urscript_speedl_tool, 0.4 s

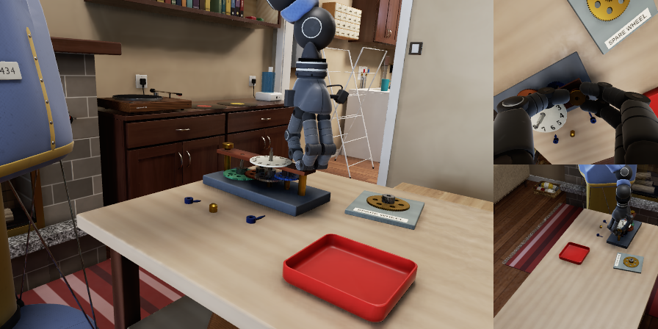R 125 193 733, 1 100 0, 28 0 -96, 14, tips 0 -20 158, 15 15 160, -15 18 160. Camera 278, 1 26 97, 100 -4 0

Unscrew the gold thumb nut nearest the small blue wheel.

speedl(in_tool([-0.003, 0.000, 0.000, 0.00, 0.00, -1.16]), a=5)
rq_move(255)
set_thumb([0.000, 0.000, 0.000])
set_index([0.000, 0.000, 0.000])
set_middle([0.000, 0.000, 0.000])
